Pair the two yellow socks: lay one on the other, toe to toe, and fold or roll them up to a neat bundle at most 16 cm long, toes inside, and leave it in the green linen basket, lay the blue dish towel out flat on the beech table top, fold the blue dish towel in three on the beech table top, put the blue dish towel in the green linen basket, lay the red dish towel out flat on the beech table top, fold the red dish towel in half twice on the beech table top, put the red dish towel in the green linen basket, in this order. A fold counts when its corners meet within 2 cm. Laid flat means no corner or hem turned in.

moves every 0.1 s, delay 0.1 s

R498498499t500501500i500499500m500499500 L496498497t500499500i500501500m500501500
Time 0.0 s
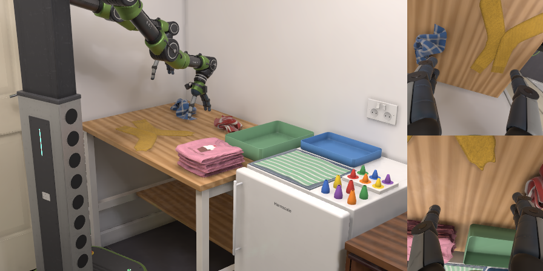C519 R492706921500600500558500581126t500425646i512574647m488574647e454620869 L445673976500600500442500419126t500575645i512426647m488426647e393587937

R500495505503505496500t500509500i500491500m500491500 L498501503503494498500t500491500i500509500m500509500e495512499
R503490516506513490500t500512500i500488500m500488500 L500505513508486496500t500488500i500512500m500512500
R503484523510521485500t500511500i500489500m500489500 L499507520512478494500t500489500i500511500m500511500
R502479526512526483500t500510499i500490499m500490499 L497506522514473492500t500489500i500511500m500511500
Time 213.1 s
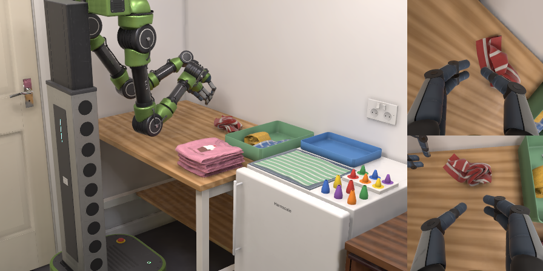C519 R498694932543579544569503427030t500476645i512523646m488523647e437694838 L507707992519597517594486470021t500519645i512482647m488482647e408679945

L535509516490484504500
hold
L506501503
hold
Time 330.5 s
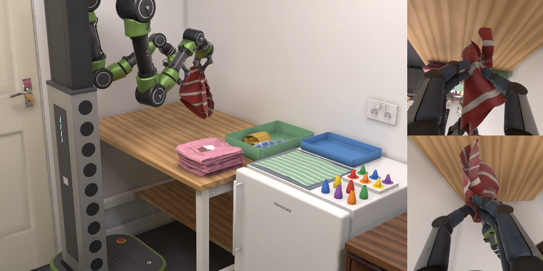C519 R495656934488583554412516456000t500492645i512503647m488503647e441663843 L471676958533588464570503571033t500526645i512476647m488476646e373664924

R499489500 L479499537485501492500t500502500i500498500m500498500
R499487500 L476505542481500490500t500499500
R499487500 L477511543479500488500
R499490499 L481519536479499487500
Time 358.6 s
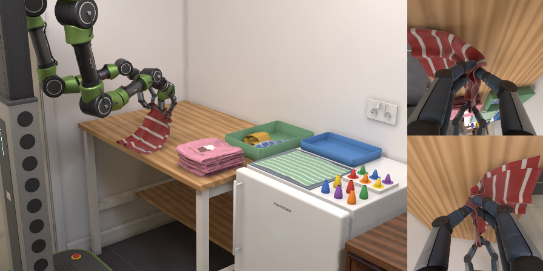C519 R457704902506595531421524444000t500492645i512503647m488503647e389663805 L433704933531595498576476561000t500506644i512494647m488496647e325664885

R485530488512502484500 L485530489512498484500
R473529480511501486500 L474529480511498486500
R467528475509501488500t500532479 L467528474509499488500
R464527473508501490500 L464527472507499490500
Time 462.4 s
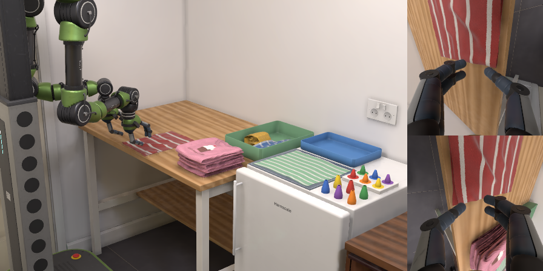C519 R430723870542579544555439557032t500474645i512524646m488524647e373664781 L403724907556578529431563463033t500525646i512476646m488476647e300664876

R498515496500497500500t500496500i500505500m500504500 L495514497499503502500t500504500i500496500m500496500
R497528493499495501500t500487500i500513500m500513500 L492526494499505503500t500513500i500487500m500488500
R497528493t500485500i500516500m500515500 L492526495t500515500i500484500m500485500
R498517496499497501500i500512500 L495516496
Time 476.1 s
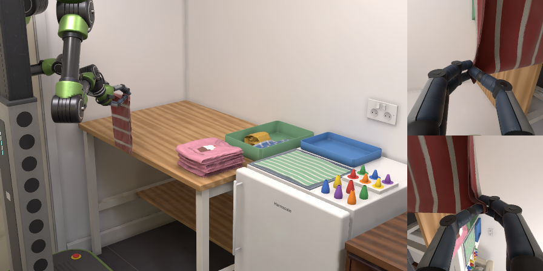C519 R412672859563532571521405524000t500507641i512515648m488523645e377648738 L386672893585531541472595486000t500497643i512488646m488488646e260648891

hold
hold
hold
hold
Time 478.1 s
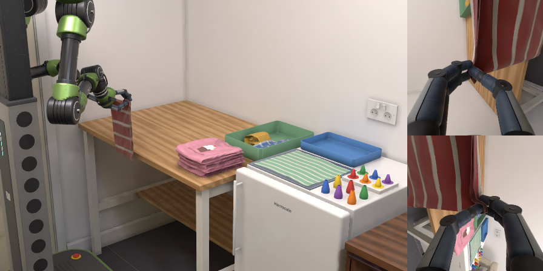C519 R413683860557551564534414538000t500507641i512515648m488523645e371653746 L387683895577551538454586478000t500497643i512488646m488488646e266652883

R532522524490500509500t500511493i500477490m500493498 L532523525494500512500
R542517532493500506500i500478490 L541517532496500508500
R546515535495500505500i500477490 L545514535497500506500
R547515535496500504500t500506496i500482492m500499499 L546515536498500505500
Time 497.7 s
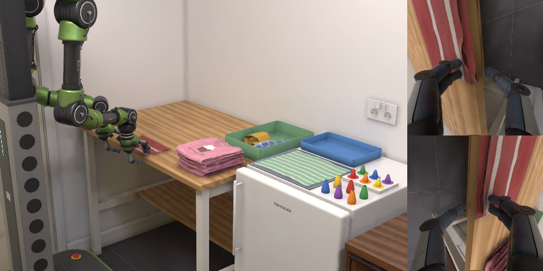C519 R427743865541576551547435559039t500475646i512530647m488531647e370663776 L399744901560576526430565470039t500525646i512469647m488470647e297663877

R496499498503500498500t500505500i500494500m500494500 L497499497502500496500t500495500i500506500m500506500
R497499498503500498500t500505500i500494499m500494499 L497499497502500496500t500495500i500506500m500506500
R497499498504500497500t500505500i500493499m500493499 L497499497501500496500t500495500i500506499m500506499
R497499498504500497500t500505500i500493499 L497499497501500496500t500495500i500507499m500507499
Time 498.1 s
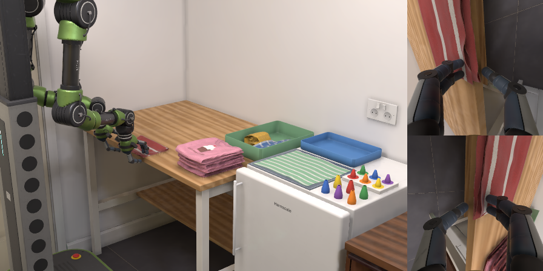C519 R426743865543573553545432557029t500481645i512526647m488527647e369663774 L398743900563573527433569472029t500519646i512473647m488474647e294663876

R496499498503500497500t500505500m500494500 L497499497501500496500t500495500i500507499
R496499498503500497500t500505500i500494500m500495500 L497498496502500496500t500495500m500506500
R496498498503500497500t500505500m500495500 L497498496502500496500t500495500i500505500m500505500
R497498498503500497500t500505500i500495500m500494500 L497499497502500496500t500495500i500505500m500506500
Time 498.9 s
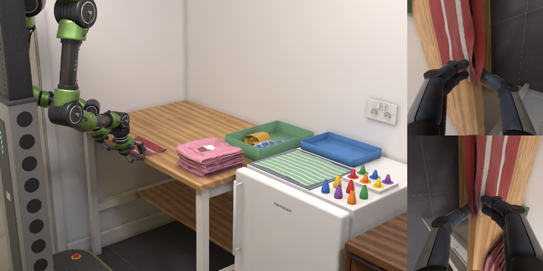C519 R424742864547565559541424551008t500492646i512518648m488518648e367661769 L396742898569565530440576474009t500507646i512481648m488482648e288661877

Rt500506500m500492499 Lt500494500i500508499m500504499
R499502499t500506497i500493497m500493497 Lt500493497i500508497m500509497
Rt500519490i500481493m500482493 Lt500482489i500519492m500519492
Rt500528480i500472487m500472487 Lt500472480i500529487m500529487
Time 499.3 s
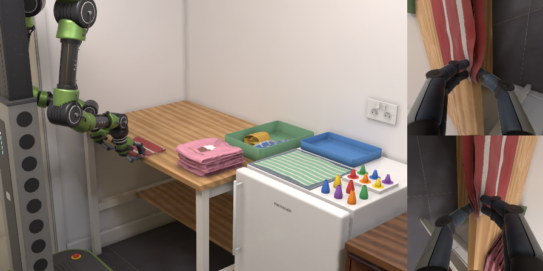C519 R424742864548564560540423550004t500496646i512518648m488517648e367661768 L396742898570565531441576475004t500503646i512482648m488482648e288661877

Rt500529479i500469485m500470486 Lt500471478i500531485m500531485
R499503498 Lt500473480i500530486m500530486
hold
Rm500472487
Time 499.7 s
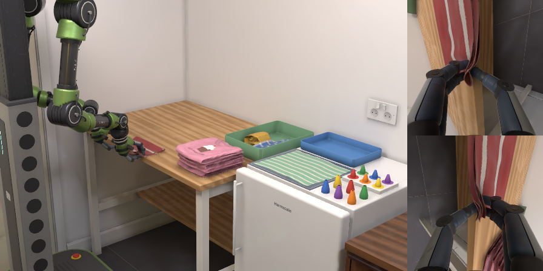C519 R424741864548564560540423550000t500499644i512517647m488516647e367661768 L397742898570564531441577475000t500500643i512484647m488484647e288661877

hold
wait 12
R502485508499501501500 L502485510
R504467518498502501500 L506466521499500502500
R507450527498504501500 L511450530499500502500t500474481
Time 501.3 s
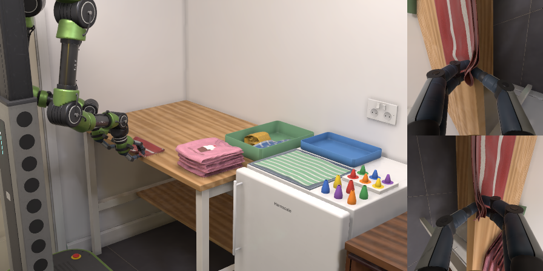C519 R424738866548565559541424550000t500499643i512515647m488515647e368661769 L397738900570565530440576474000t500500643i512485646m488486647e288661876

R509443530498504501500 L513443534499500502500i500527487
R509441531499505501500 L514441535
R509441532499505501500 L514441535500500502500
R508442534499506501500 L516442537500501502500
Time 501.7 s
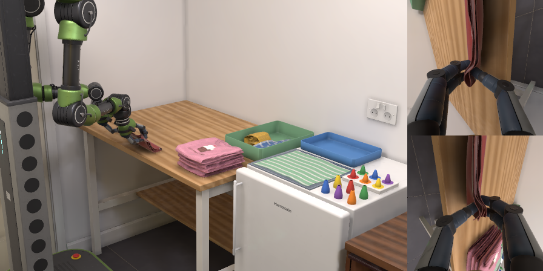C519 R427720876550566555544425549000t500499643i512515647m488515647e372663775 L402720911569567529439575474000t500500643i512486646m488486647e292662873

R507444535499507501500 L517445539500503501500
R505448536499510500500 L520448543500508500500
R503452537500514499500 L522452545500513499500
R502456538501517499500 L524455548500516499500
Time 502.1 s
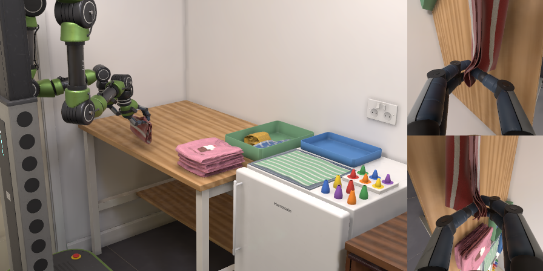C519 R429703887555567549549426545000t500499643i512515647m488515647e378665788 L408703924570567524437574478000t500500643i512486646m488486647e304664875

R501458539501518499500 L525457549501517499500
R501460540501518499500 L526458551501518499500
R501461541501518499500 L527460551501518499500
R501464543501518499500 L528463553500518499500
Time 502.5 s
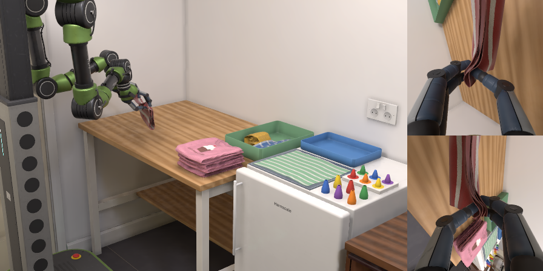C519 R430690900565566538557425534000t500500643i512514647m488515647e383664805 L417689940574566509434575491000t500500643i512486646m488486647e321664886

R502468546501519499500 L529467554500518499500
R502474550500519500500t500526481 L531473556501519500500
R503478554500520502500 L532479558501520502500
R504484558500520503500 L534485559501520503500
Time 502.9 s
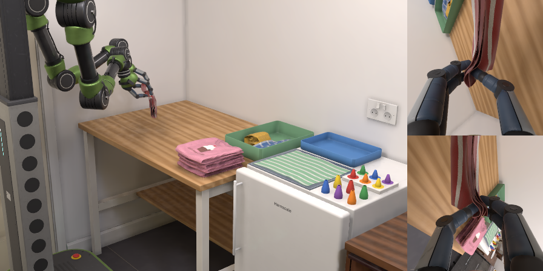C519 R432680918572566521563425519000t500500643i512514647m488514647e386658826 L428680960574567491434575507000t500500643i512486646m488486647e338658904

R504488560500520504500 L535489560501520503500
R505491560499520504500 L535491560501520503500
R505493559500519504500 L534492558502519503500
R504494553500517503500 L531493551502517503500
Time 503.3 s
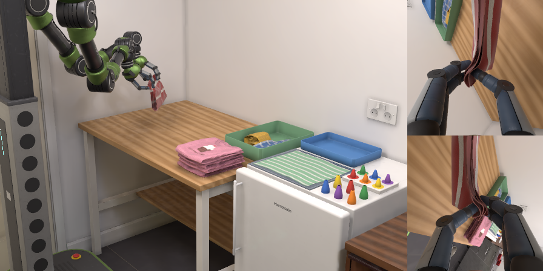C519 R433678935572569506568427507000t500500643i512514647m488514647e390644849 L439678977569569477435573521000t500500643i512486646m488486647e354643924

R503495545500515503500 L526494544502515503500
R503495539500513502500 L523495538502513503500
R502496527501509502500 L516495526501509502500
R500497515 L509496514
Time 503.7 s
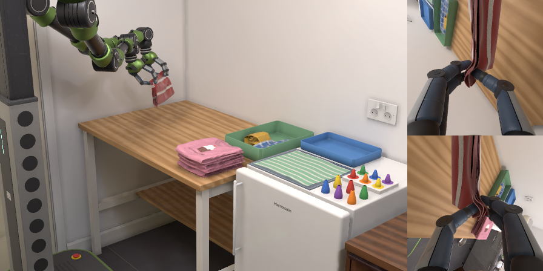C519 R435676950571570493570429495000t500500643i512514647m488514647e392626866 L447677991562571466437571532000t500500643i512486646m488486647e365622938

hold
hold
hold
R500500497500500500500 L499498498501500500500
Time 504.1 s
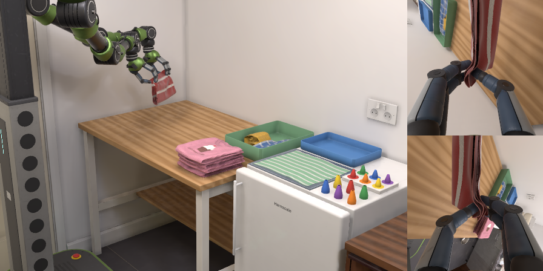C519 R434676951570571493571429494000t500500643i512514647m488514647e392624868 L448677992562571466437570533000t500500643i512486646m488486647e366619940

hold
hold
hold
hold
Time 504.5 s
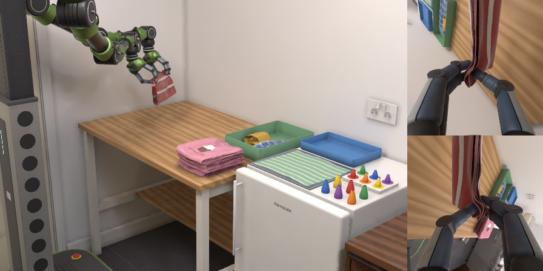C519 R435676951570571493571429494000t500500643i512514647m488514647e393624868 L448677992562571466437570533000t500500643i512486646m488486647e366619940

hold
hold
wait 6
B503499496
B509496489
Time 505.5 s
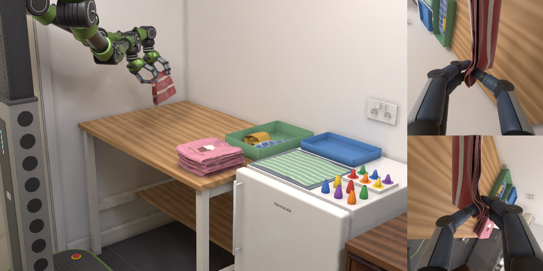C519 R435676951570571493571429494000t500500643i512514647m488514647e393624868 L448677992562571466437570533000t500500643i512486646m488486647e367619940

B517493480
B524491472
B530488464
B535485457
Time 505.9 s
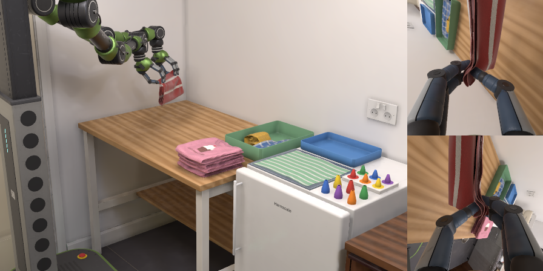C519 R451676946570571488570429489000t500500643i512514647m488514647e407624865 L467676986559571462440570537000t500500643i512486646m488486647e387618939

B540483452
B543481447
B546480443
B547479441
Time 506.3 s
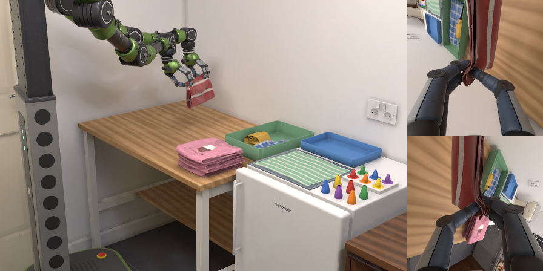C519 R488677930567571478568429479000t500500643i512514647m488514646e432624856 L510677967553571454446570546000t500500643i512486646m488486647e424619933

B548479441
B548479441
B547480443
B544481446
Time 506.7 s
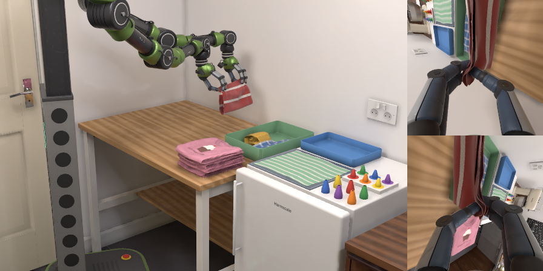C519 R527677904562571466563429467000t500500643i512514647m488514646e459624842 L555677937544571445455570555000t500500643i512486646m488486647e464619919

B540482450
B535484456
B530487463
L496497500500500500500 B525490470
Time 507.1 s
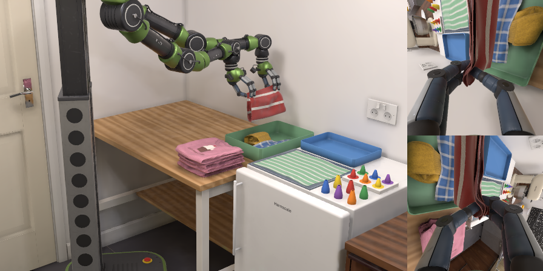C519 R555677879556571458558430458000t500500643i512514647m488514646e476624828 L587677907535571439463570561000t500500643i512486646m488486647e492619903

B518493478
L497498501 B511496486
hold
L496497500
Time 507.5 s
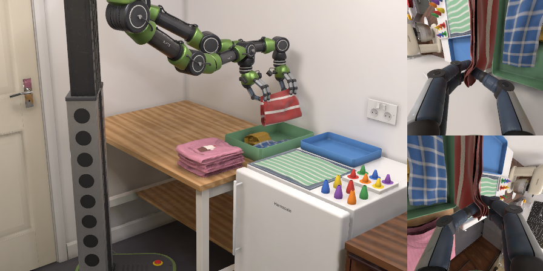C519 R565677867554571455555430455000t500500643i512514647m488514646e482624823 L599677894531571437467570563000t500500643i512486646m488486647e502619897

hold
hold
hold
hold
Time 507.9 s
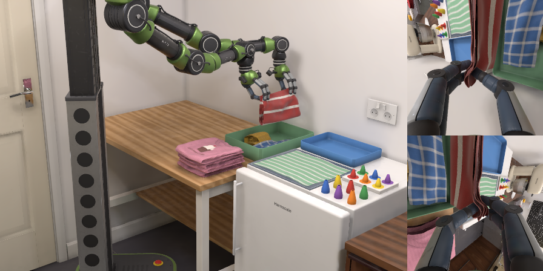C519 R564676868554571454555429455000t500500643i512514647m488514646e482624823 L598676895532571437467570563000t500500643i512486646m488486647e502618897

hold
hold
hold
hold
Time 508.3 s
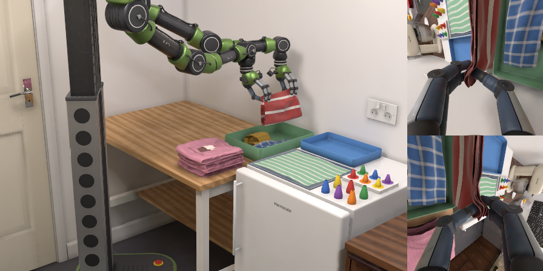C519 R564677868554571454555429455000t500500643i512514647m488514646e482624823 L599677894531571437467570563000t500500643i512486646m488486647e502618897

hold
hold
hold
hold
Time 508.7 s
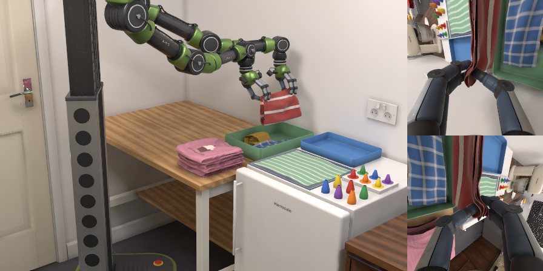C519 R564677868554571454555429455000t500500643i512514647m488514646e482624823 L598677894532571437467570563000t500500643i512486646m488486647e502618897

hold
hold
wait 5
R502493492 L502492492
R506487486501500500500 L505486486501500500500
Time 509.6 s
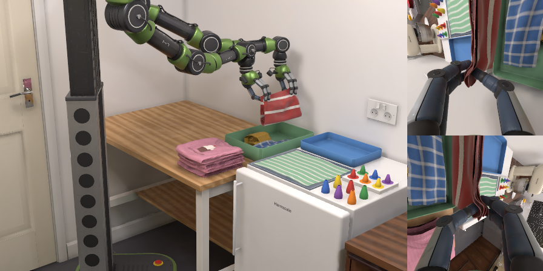C519 R564676868554571454555429455000t500500643i512514647m488514646e482624823 L599676894532571437467570563000t500500643i512486646m488486647e502618897

R510482480502501501500 L509481481
R511482479 L509481480502501500500
R508486483 L507485485
hold
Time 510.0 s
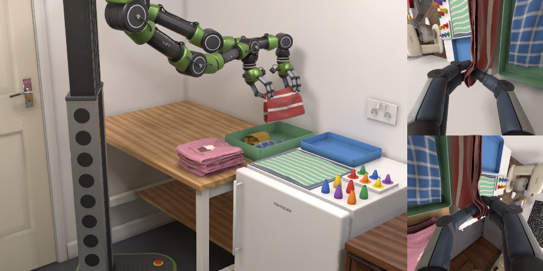C519 R568671862553572456555431454000t500500643i512514647m488514646e484626820 L602671889531572438467569564000t500500643i512486646m488486647e505615895

hold
L498497499
hold
hold
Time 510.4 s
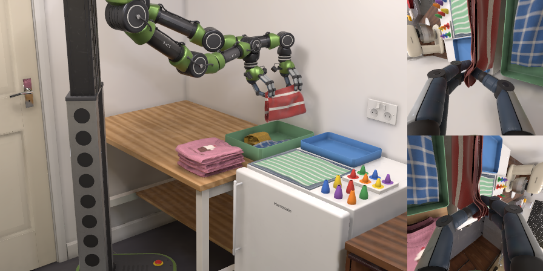C519 R568670861553572455555431454000t500500643i512514647m488514646e484626820 L602670888531572438467569564000t500500643i512486646m488486647e505614894

hold
R498501498 L498501498
R498506498e502504501 L498506499e502502501
R498514499e502512501 L498513499e502510501
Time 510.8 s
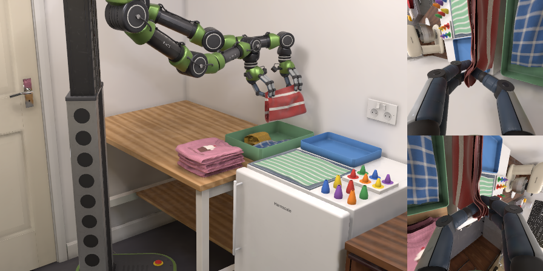C519 R568672861553572455555431454000t500500643i512514647m488514646e484626820 L602672888531572438467569565000t500500643i512486646m488486647e505614894

R498522499e502520501 L498521500e502518501
R499529499e502524501 L498528499e503521501
R499532498e502526500 L499531499e503522501
R499532498e502527500 L498532499e503523501
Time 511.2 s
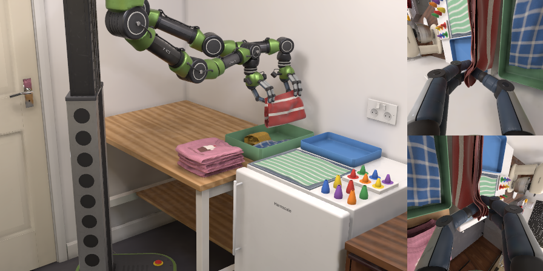C519 R568681861553572455555431454000t500500643i512514647m488514646e484634820 L602681888531572438467569564000t500500643i512486646m488486647e505622894

R498530498e502527500 L498529499500500499500e502524501
R498528498e502525501 L498527499e502523501
R498525498e502524501 L498525499e502522501
R498525499e502524501 L498524499e503521501
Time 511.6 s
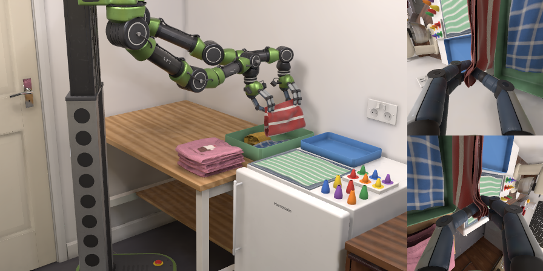C519 R568690861553572455555431454000t500500643i512514647m488514646e484643820 L602689888531572438467569564000t500500643i512486646m488486647e505631894

R498525499e502524501 L498525499e503521501
R498525499e502524501 L498525499e503521501
R499524498e502524501 L498524499e503521501
R499525498e502524501 L498524499e503521501
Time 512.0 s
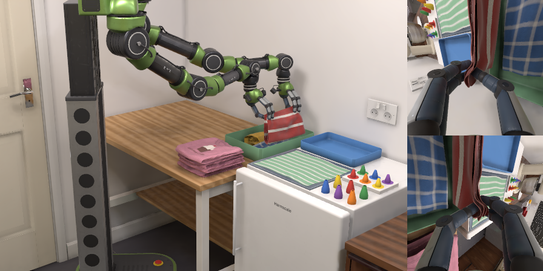C519 R568698861553572455555431454000t500500643i512514647m488514646e484651820 L602698888531572438467569564000t500500643i512486646m488486647e505640894

R499525498e502524501 L498524499e503521501
R498524498e502524501 L498524499e503521501
R498521499e502524501 L498520499e503521501
R498515499e502519501 L498514499e502518501
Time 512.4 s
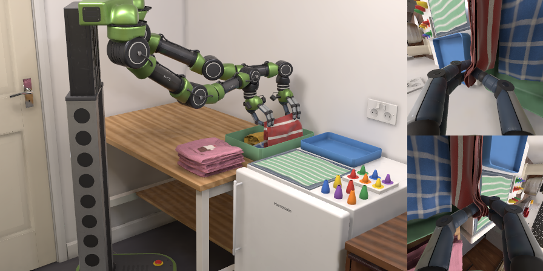C519 R568706861553572455555431454000t500500643i512514647m488514646e484660820 L602706888531572438467569564000t500500643i512486646m488486647e505648894

Re502511501 Le503509501
hold
hold
hold
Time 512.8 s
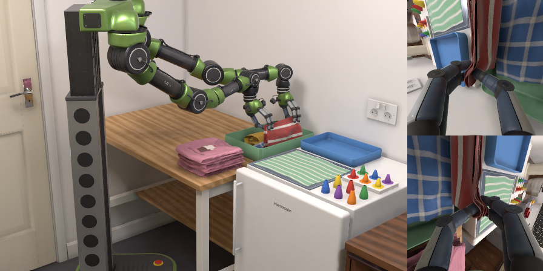C519 R568708861553572455555431454000t500500643i512514647m488514646e484663820 L602708888532572438467569564000t500500643i512486646m488486647e505652894

hold
hold
hold
R499499498
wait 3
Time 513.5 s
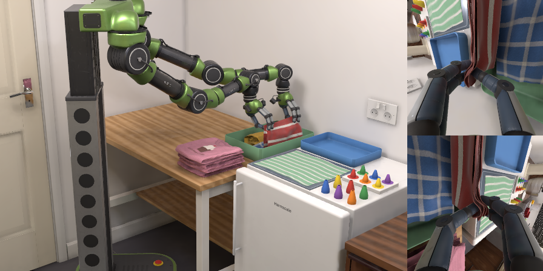C519 R568708861553572455555431454000t500500643i512514647m488514647e484663820 L602708888532572438468569564000t500500643i512486646m488486647e505652894

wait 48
R492509506501499501500 L492509507501502501500
R486520514501498501500 L485519515502503501500
R481529520502497503500 L480528522503504502500
R479532523503496503500 L479532523504504502500
